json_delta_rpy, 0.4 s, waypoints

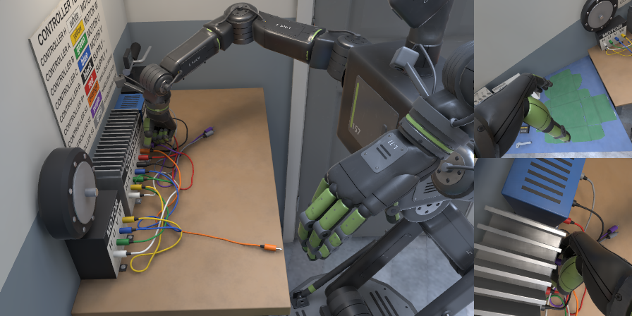R 553 -337 900, 39 41 -83, -36 -76 -54, 0, tips 15 36 104, 18 56 108, 7 45 63, -10 43 56, -22 42 51. L 328 334 1232, 0 0 -100, -100 0 0, 96, tips 15 12 123, 21 -106 124, 4 -106 125, -13 -107 122, -28 -104 102. Base. Camera 548 653 1634, -19 -76 -63, -97 26 -2

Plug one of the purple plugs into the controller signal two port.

{"right": {"position": {"x": 8.7, "y": -1.9, "z": 1.9}, "rotation": {"roll": 0.4, "pitch": 1.3, "yaw": -1.8}, "thumb": {"thumb_x": 5.3, "thumb_y": 18.0, "thumb_z": -8.7}, "index": {"index_x": 5.1, "index_y": -20.9, "index_z": -15.9}, "middle": {"middle_x": 0.0, "middle_y": -0.7, "middle_z": 0.6}, "ring": {"ring_x": -0.3, "ring_y": -0.5, "ring_z": 0.2}, "little": {"little_x": 0.4, "little_y": 0.0, "little_z": 0.0}}, "left": {"position": {"x": -0.7, "y": 0.1, "z": 0.1}, "thumb": {"thumb_x": 0.0, "thumb_y": -0.1, "thumb_z": 0.0}, "middle": {"middle_x": 0.0, "middle_y": 0.1, "middle_z": 0.0}}, "base": {"forward": 0.1, "left": 0.0, "turn_left": 0.0}}
